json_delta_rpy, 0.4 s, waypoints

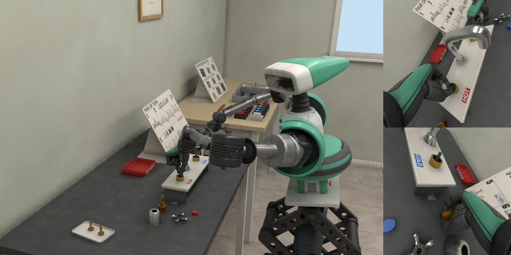R 508 -237 21, 0 0 -100, 71 71 0, 22, tips 15 28 124, 24 65 125, 6 64 125, -10 43 56, -22 42 51. L 489 108 110, 0 0 -100, -77 64 0, 0, tips 15 -39 124, 16 -59 125, 7 -44 67, -10 -41 60, -22 -40 55. Base. Camera -2 1510 812, 29 -90 -33, -95 -31 2

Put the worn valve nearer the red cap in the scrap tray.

{"right": {"position": {"x": 0.0, "y": -0.2, "z": -0.5}, "grip": 0.07, "thumb": {"thumb_x": 0.0, "thumb_y": 15.0, "thumb_z": -4.0}, "index": {"index_x": -1.4, "index_y": -8.4, "index_z": -2.3}, "middle": {"middle_x": 0.0, "middle_y": -6.3, "middle_z": -2.0}, "ring": {"ring_x": -0.3, "ring_y": -0.5, "ring_z": 0.3}, "little": {"little_x": 0.5, "little_y": -0.2, "little_z": 0.3}}, "left": {"position": {"x": 13.8, "y": -9.6, "z": 39.0}, "rotation": {"roll": -1.5, "pitch": -1.6, "yaw": 1.0}, "thumb": {"thumb_x": 0.6, "thumb_y": -2.8, "thumb_z": -0.8}, "index": {"index_x": 0.1, "index_y": 1.5, "index_z": 0.0}, "middle": {"middle_x": -0.1, "middle_y": 0.0, "middle_z": 0.2}, "ring": {"ring_x": 0.0, "ring_y": -0.1, "ring_z": 0.0}, "little": {"little_x": 0.2, "little_y": 0.1, "little_z": 0.0}}}
